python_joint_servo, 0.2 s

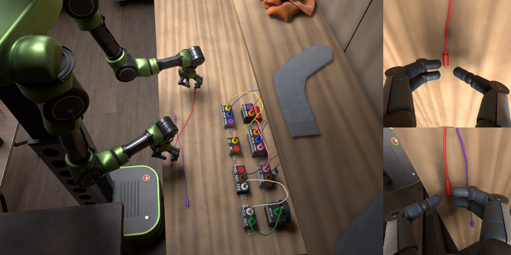R joints -31 -12 102 14 -109 44, 333 -79 37, 28 -10 -96, 94 -16 29, 20, tips 0 -19 129, 12 18 131, -12 19 131. L joints 16 8 80 -15 -110 -28, 484 353 37, 25 0 -97, -95 20 -24, 21, tips 0 19 129, 12 -18 131, -12 -19 131. Torso joints 783. Base. Camera 373 -770 1284, 5 57 -82, 100 -10 0
right.servo_j([-0.538, -0.215, 1.781, 0.238, -1.896, 0.773])
right.gripper.move(0.020)
right.move_thumb(0.000, -0.019, 0.129)
right.move_index(0.012, 0.018, 0.131)
right.move_middle(-0.012, 0.019, 0.131)
left.servo_j([0.275, 0.145, 1.396, -0.257, -1.923, -0.495])
left.gripper.move(0.021)
left.move_thumb(0.000, 0.019, 0.129)
left.move_index(0.012, -0.018, 0.131)
left.move_middle(-0.012, -0.019, 0.131)
torso.move(0.783)
base.move(0.000, 0.000, 0.000)

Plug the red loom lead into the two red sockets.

right.servo_j([-0.453, -0.120, 1.626, 0.309, -1.962, 0.715])
right.gripper.move(0.021)
right.move_thumb(0.000, -0.020, 0.130)
right.move_index(0.012, 0.017, 0.131)
right.move_middle(-0.012, 0.018, 0.131)
left.servo_j([0.232, 0.274, 1.150, -0.261, -1.967, -0.376])
left.move_thumb(0.000, 0.020, 0.129)
